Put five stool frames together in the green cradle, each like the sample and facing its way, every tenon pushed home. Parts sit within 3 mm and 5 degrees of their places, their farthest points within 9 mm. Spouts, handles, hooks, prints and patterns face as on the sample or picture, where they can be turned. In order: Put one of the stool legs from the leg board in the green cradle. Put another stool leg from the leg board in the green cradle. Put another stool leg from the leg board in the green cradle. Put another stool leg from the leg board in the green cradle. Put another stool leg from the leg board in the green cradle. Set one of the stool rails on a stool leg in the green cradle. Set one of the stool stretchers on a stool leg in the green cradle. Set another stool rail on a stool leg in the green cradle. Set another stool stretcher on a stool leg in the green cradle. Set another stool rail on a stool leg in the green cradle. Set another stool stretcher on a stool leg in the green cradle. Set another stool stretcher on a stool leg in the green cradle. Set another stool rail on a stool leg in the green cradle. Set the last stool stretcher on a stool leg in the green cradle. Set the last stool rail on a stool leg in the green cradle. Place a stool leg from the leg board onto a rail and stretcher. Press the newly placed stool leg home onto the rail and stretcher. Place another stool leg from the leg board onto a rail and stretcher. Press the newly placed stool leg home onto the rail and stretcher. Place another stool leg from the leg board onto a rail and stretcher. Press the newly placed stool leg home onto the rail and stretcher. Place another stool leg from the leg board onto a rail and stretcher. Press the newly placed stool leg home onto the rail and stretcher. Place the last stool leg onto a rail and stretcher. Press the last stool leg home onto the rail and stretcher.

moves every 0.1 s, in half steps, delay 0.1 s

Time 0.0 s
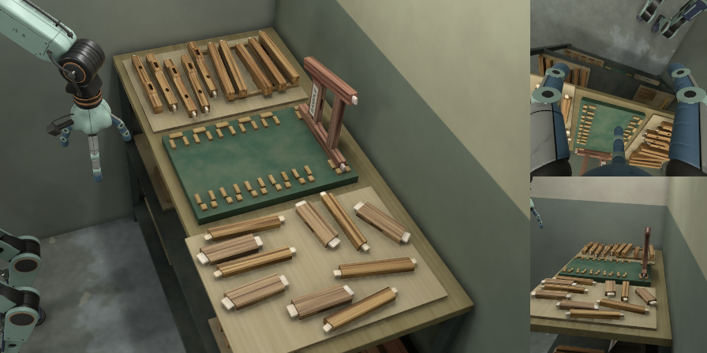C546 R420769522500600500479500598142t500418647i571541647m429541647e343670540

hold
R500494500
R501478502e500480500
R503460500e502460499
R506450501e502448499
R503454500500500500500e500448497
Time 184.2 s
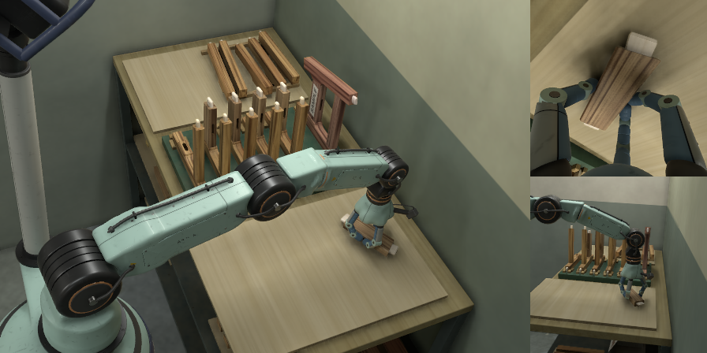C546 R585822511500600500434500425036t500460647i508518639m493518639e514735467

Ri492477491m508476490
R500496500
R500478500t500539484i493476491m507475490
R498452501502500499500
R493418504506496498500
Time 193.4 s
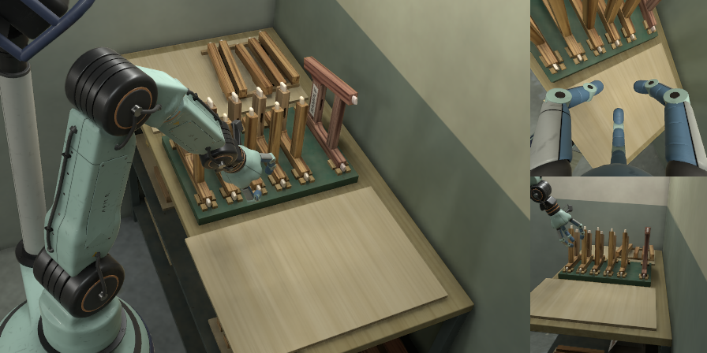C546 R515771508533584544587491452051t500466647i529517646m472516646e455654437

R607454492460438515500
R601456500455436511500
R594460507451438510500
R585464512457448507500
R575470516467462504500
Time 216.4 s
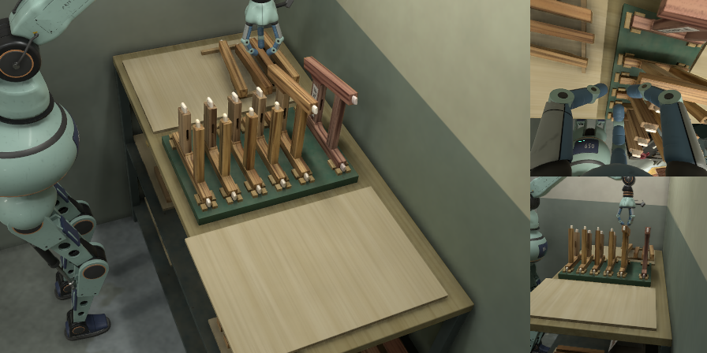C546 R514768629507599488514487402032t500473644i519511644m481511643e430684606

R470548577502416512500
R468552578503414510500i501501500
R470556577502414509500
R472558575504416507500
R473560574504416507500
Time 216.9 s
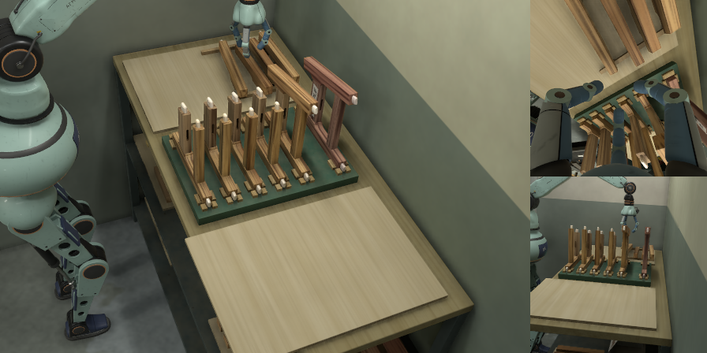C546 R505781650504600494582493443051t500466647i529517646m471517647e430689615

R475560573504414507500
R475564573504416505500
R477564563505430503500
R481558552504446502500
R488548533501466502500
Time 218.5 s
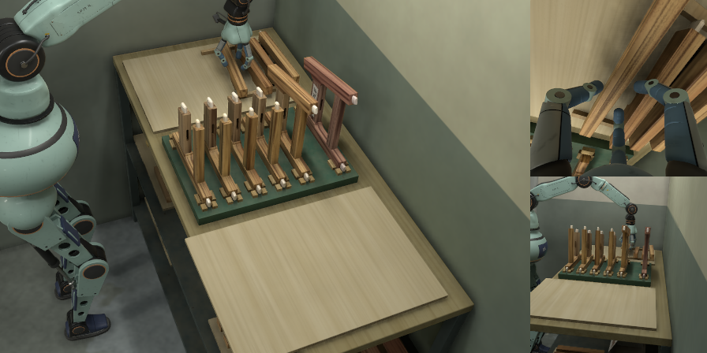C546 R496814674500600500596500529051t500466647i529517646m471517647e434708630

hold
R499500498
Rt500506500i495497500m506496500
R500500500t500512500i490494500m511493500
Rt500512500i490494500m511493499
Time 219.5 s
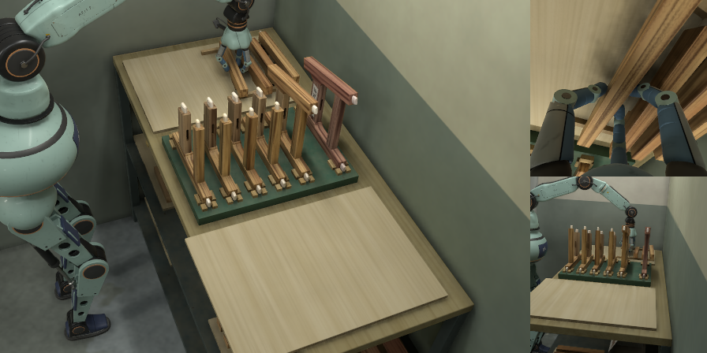C546 R496818674500600500596500529030t500474647i518512646m483512646e435710630

Ri478480481m523479479
Rt500536478i485479485m515478484
Rt500534481i485478485m514477485
Rm514476485
Ri487477485
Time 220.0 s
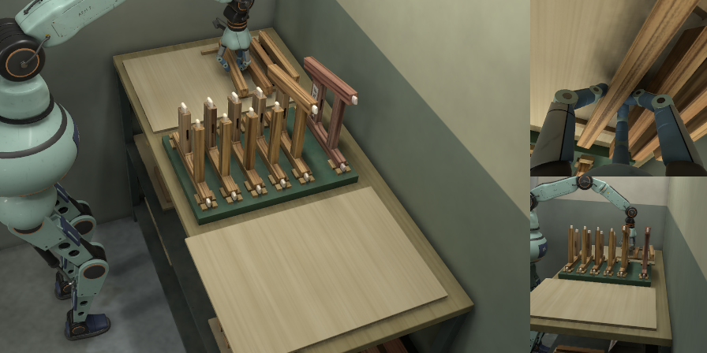C546 R496818674500600500596500529017t500475646i506511641m495511641e435710630

R500496500t500534480i487477485m513476484
R500478500i488477486m512475485
R500454497500502500500
R502430480499516498500i489476486m510475485
R505414459497534497500
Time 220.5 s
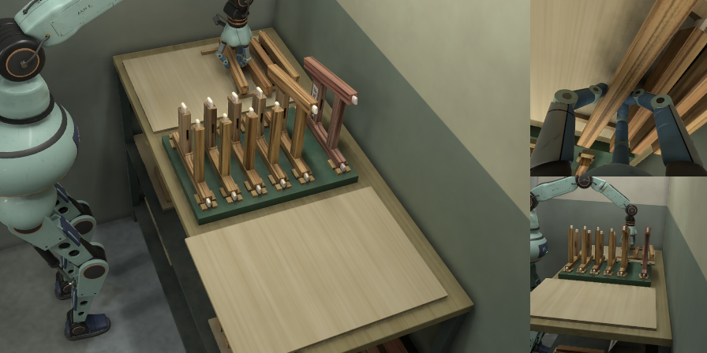C546 R496813674500600500596499529017t500475646i506510641m495510642e434707629

R509410435499558496500t500535479i491476487m509474486
R510414421499578496500m508474487
R512420415499586496500i492475488m507473487
R513424412499588493500
R511430410499588493500t500536478i493475488m506473487
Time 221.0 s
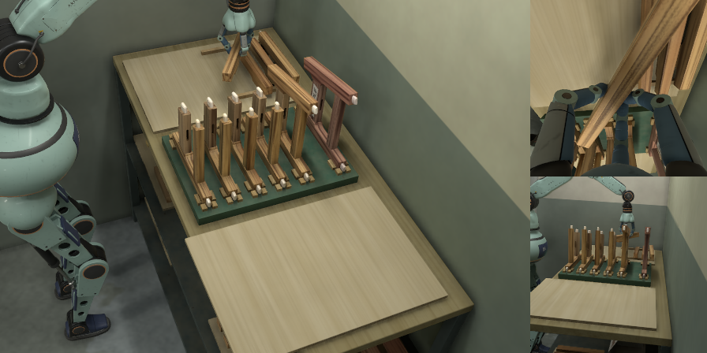C546 R499790657504600498596495473016t500474647i507510642m495510642e429689618

R513434409501588492500i494475488m505473488
R514436408500590490500i495474489
R514440408501588489500
R513444406504588489500
R513448403504588489500
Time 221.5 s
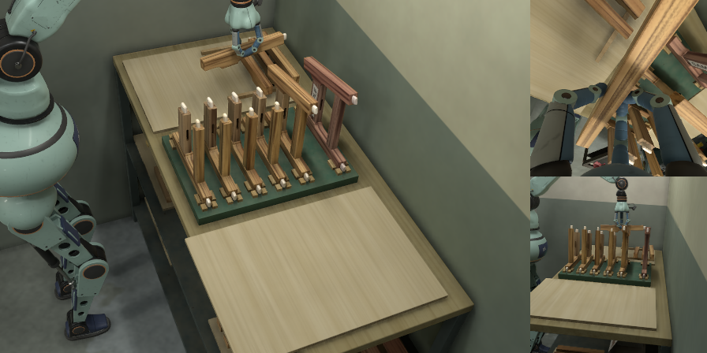C546 R503772632510599494544490411016t500474647i506509642m494509642e422676605

R515450402503588487500
R515454402503588487500
R513460403504586486500
R515464402503586485500t500537477i496475489m504474489
R515468399504588483500
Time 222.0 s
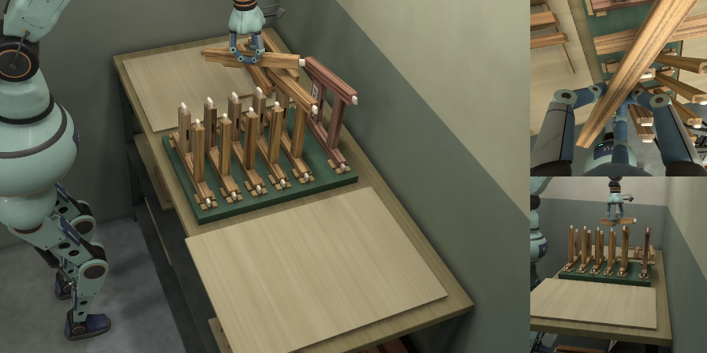C546 R507760605514598488464494407016t500474647i506509642m494509642e418669594

R516476401504584483500
R516488406503574487500
R514498416501560492500
R511510441501536494500
R507518468499516498500
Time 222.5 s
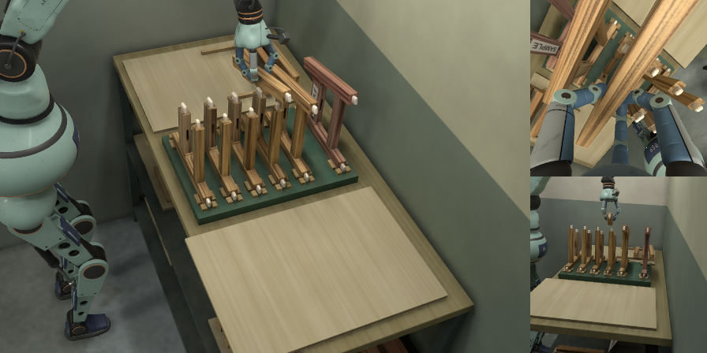C546 R511755579515597481411505454016t500474647i506509642m494509642e418669586

R503516487
hold
hold
Rt500538476i497475489
hold
hold
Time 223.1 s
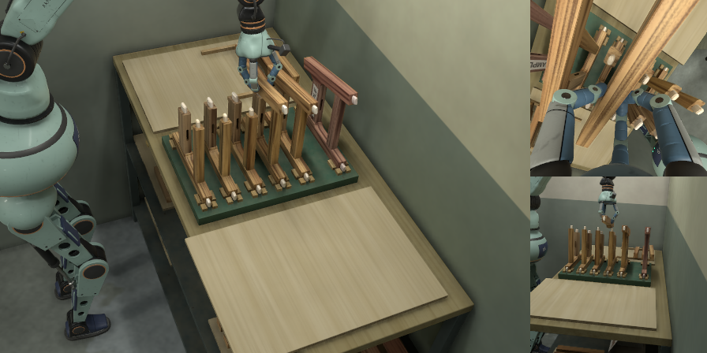C546 R512757575514597479408505460016t500474647i507509642m494509642e420670585

R507504521501500502500
R512510539502500506500
R516518544502500506500
R516520538503500503500
R509518521503500503500
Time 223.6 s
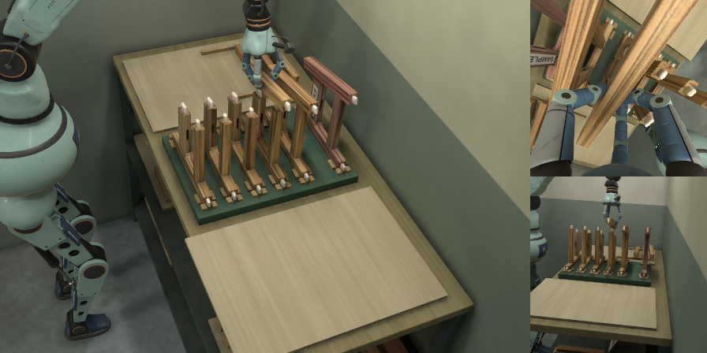C546 R515760583511597480408503461016t500474647i507509642m494509642e424673587

R504512505
R500512497504500502500
R502508496506500501500
R502504496
R501502494
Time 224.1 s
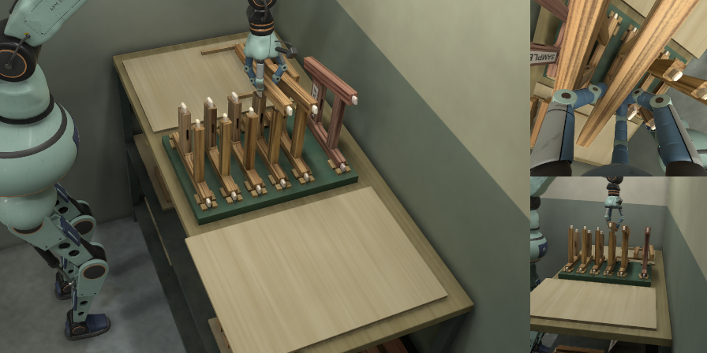C546 R516764584509598483408502461016t500474647i507509642m494509642e427676588

R500506497495500497500
R502510499489500496500
hold
R500504500
hold
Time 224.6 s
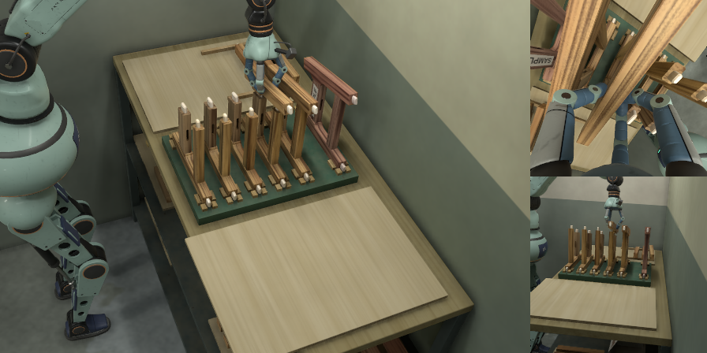C546 R516765583511597479408502460016t500474646i507509642m494509642e427676589

R500500500
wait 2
Rt500530483i496482493m504481492
Rt500511496i498495498m502495498
Rt500499500i501500500m499500500
R499500498t500497500i503501500m497501500
R499498496498500501500t500495500i505502500m496502500
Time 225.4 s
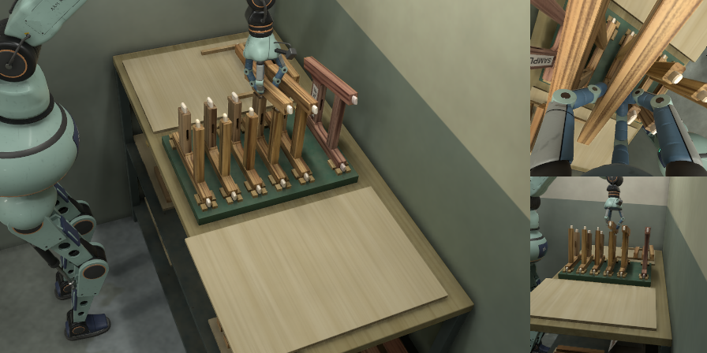C546 R516765583511597479408502460019t500472647i507510642m494510643e427676589

Rt500484500i521509503m477510503
R500500497500500503500t500484499i523509504m476510503
R499504496500500503500t500493500m480507503
R498520491t500503500i510503502
R497540490i505501501m496500501
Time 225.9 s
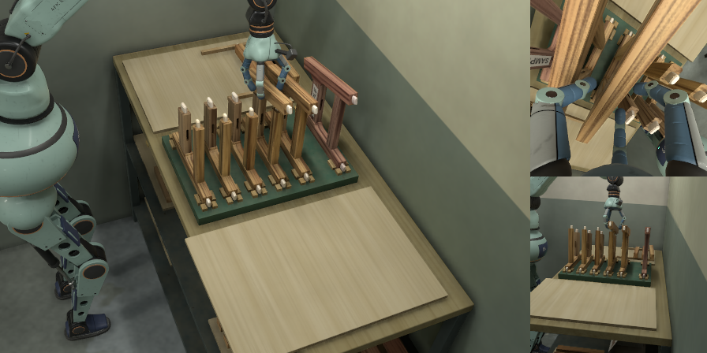C546 R516765582510597478408500461059t500456646i528518646m471519646e427677588

R500560484m498500500
R506570482
R509566485m499500500
R510554490
R506538495
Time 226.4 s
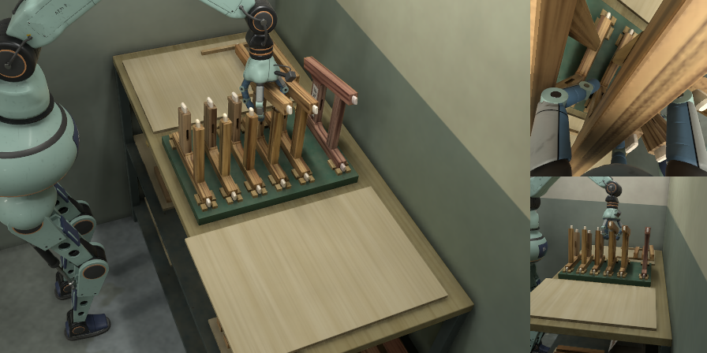C546 R517780578509597478408500460061t500461647i533519647m467519646e432682587

R503526497
R500524500
R500524500
R500526500
R500534500
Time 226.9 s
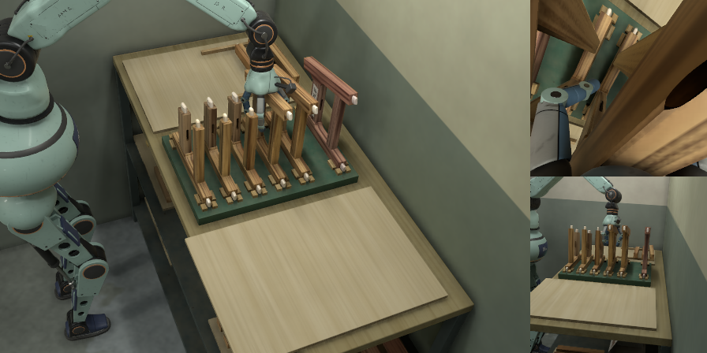C546 R518787578510597478408501460061t500461647i533519647m467519647e435685587

R500542497
R500550497
R499550496
R499548496
R499536496
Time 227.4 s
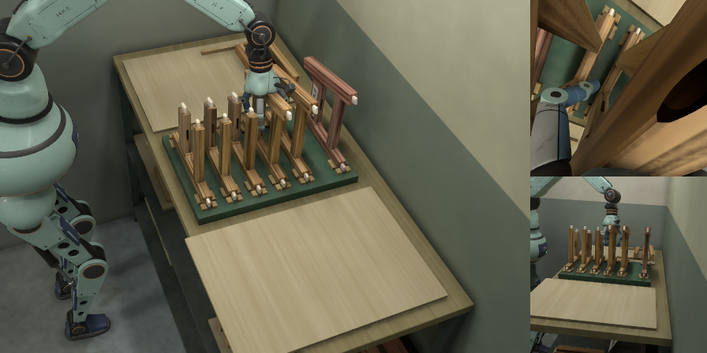C546 R518788578512597480408503460061t500461647i533519647m467519647e435685587

R499522496
R501508494
R500490497
R494462502
R488434510
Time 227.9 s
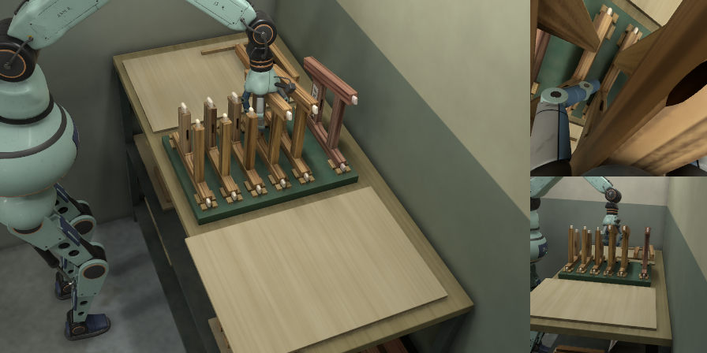C546 R517787578510597479408501460061t500461647i533519647m467519647e434684587

R490418519
R498416523
R501430520
R499450514
R498474507
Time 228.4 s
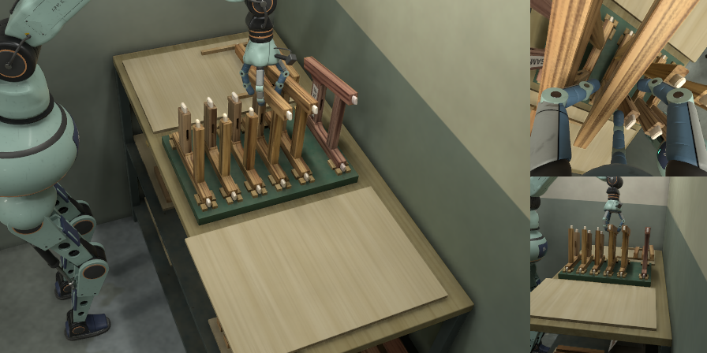C546 R516767582510597478408500460061t500461647i533519647m467519647e428677588

hold
R500500500
hold
hold
R498482507500498500500
R495464519500490500500
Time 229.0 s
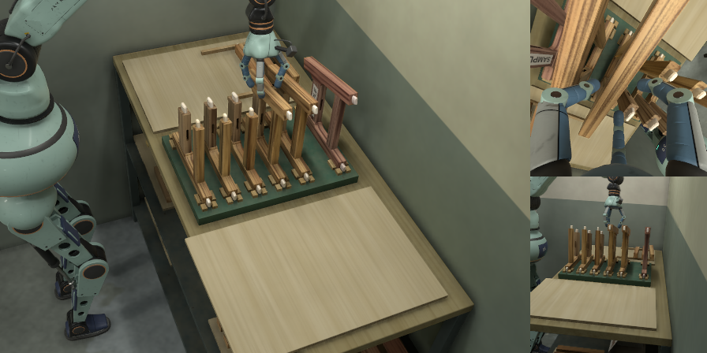C546 R516763583510597478408500460061t500461647i533519647m467519647e427676589

R495464548500468503500
R497476575498444507500t500505500i496498500m504498500
R500494591497428513500t500508498i490494498m510494498
R500508594497418515500t500504500i496498500m504498500
R500520594498414517500t500511497i487492496m513492496
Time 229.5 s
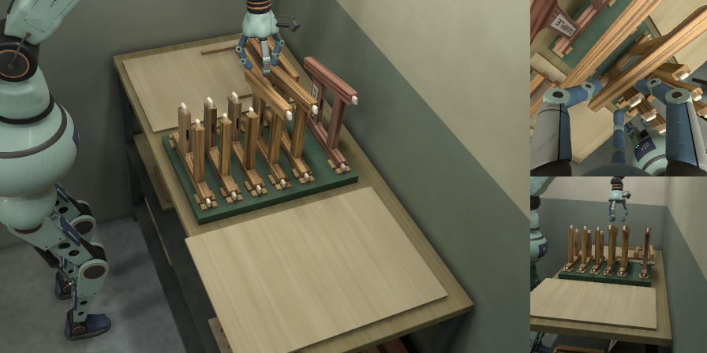C546 R515757598512597481429495430053t500465646i530517646m470517646e424674594

R498526592498412517500t500499501i502501501m498501501
R497534591498412517500
R499538589498412517500
R500542588497412515500
R499544587499412514500
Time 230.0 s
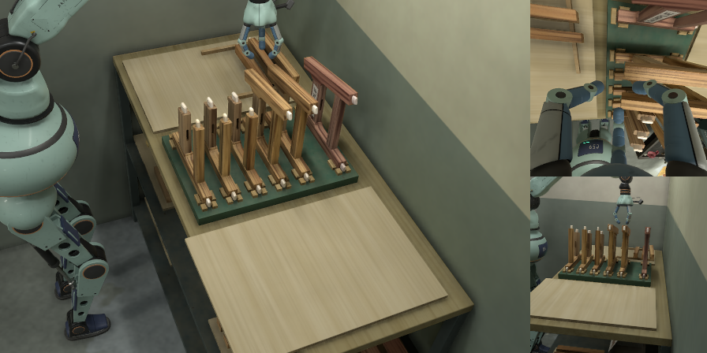C546 R514764623509599487504487401049t500467647i528516647m472516646e428681603

R498548585500412513500
R498550585500414513500
R498554582500414513500
R498558582502412512500
R498560582503410510500
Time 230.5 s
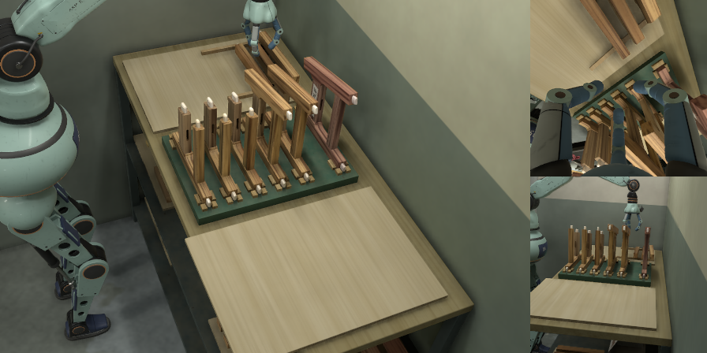C546 R513777646505600492576491436050t500467647i529516647m471516647e434694614

R498562579505410509500
R498566577505412506500
R497568575505414506500
R498568567505426503500
R498566557504442502500
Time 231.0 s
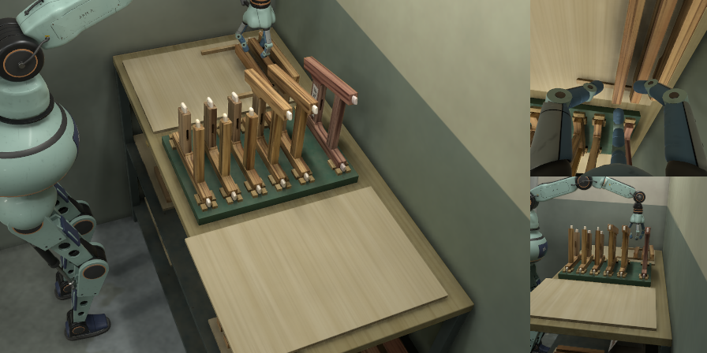C546 R512794668501600497599500512050t500467647i529516647m471516647e439713625

R500552534503464500500
R500538516503484500500
R501518504502496499500
R501506502
hold
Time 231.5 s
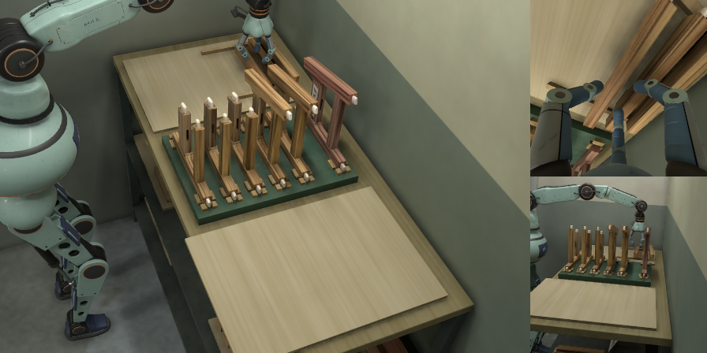C546 R512807676500600500591500541050t500467647i529516647m471516647e440725630

hold
hold
R502516496
R503530495500502500500
R503536495
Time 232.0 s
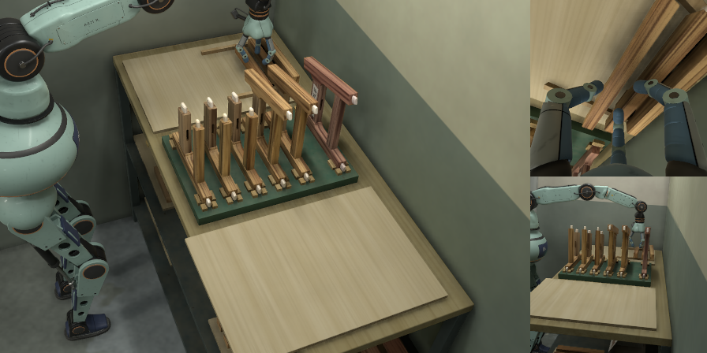C546 R512809676501600500591500541050t500467647i529516647m471516647e440726630

R502532499500502500500
R493520498
R486508496
R492504496
R500510500
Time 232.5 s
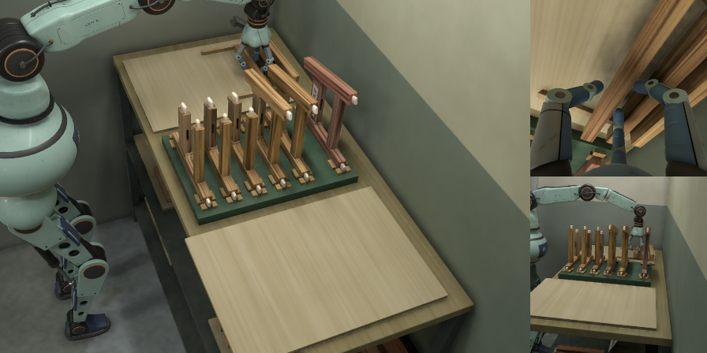C546 R511815675500600500592500540051t500467647i529517647m471517647e441727630

R504516502
R503514500
R502510499
R500504500
hold
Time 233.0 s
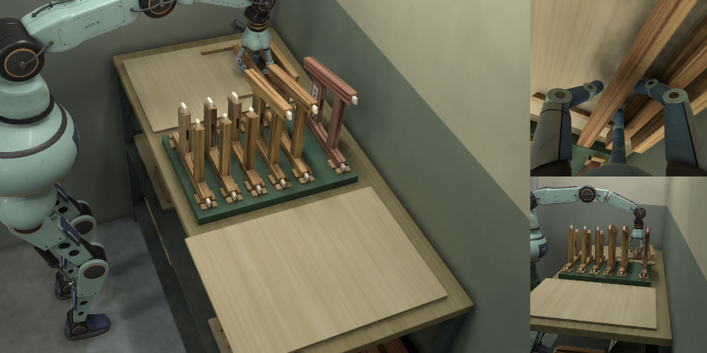C546 R511818675500600500592500540051t500467647i529517647m471517647e441729630

Rt500506500i495497500m505497500
Rt500512500i489494500m510494500
Rt500513500i489494500m510494500
Rm508496500
Rt500511494i488491493m513492493
Rt500523487i476483483m525483483
